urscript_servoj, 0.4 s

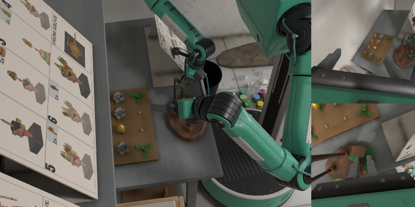R joints 78 15 -122 124 44 -86 -38, 377 -54 163, 35 -13 -93, -34 -94 0, 18. L joints 27 45 9 121 -91 90 -49, 532 309 522, 48 -69 -55, -86 -25 -43, 110. Torso joints 780. Camera 728 1007 1467, -13 -60 -79, -96 27 -5
servoj([1.3597, 0.2594, -2.1330, 2.1690, 0.7737, -1.5069, -0.6646]) # right
rq_move(214) # right
servoj([0.4689, 0.7875, 0.1645, 2.1136, -1.5876, 1.5648, -0.8499]) # left
rq_move(0) # left
set_torso([0.780])

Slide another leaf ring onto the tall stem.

servoj([1.3632, 0.2598, -2.1293, 2.1737, 0.7790, -1.5100, -0.6648]) # right
rq_move(182) # right
servoj([0.4696, 0.7877, 0.1647, 2.1141, -1.5870, 1.5652, -0.8489]) # left
